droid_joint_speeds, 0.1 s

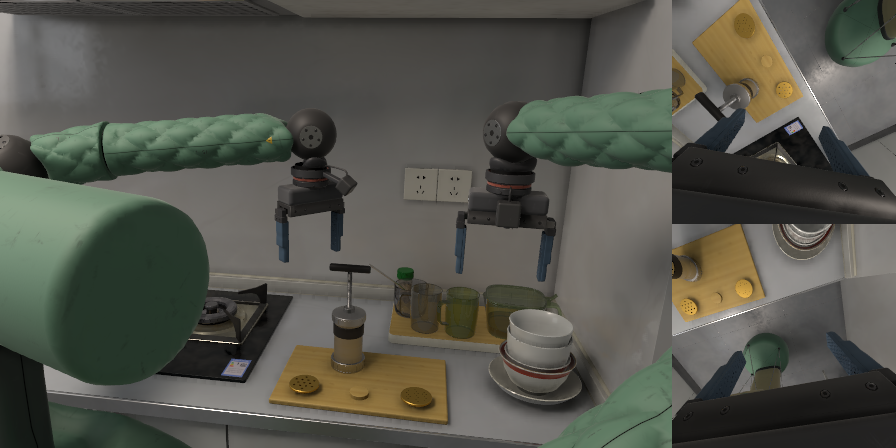R joints -14 132 30 113 131 -84 37, 614 -356 331, 0 0 -100, 0 -100 0, 110. L joints 118 25 -93 99 -64 95 -57, 692 -31 307, 1 0 -100, -75 66 0, 100. Torso joints 468. Camera -200 -283 618, 94 22 -27, 23 -97 2

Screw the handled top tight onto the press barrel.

[0.01, 0.00, 0.01, -0.01, 0.01, -0.02, -0.01, 0.00, 0.09, -0.01, -0.08, 0.00, 0.02, -0.05, 0.02, 0.09, -0.013]
